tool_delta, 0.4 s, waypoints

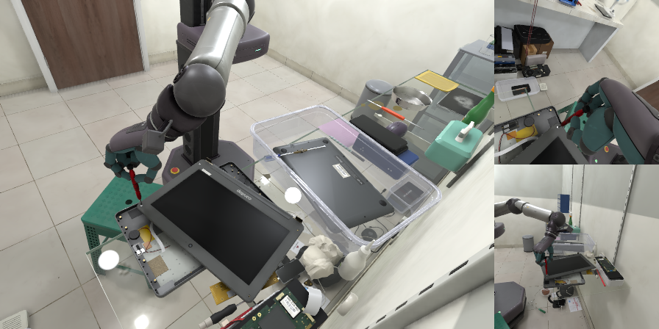R -172 408 349, -6 99 -10, -98 -4 19, 1, tips 18 35 106, 19 55 108, 7 45 63, -11 44 56, -22 42 51. Camera 503, 8 70 71, 99 -12 0

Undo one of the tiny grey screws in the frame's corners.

R501500501503502470499t501506497i501495497m500500500r500500500l500500500
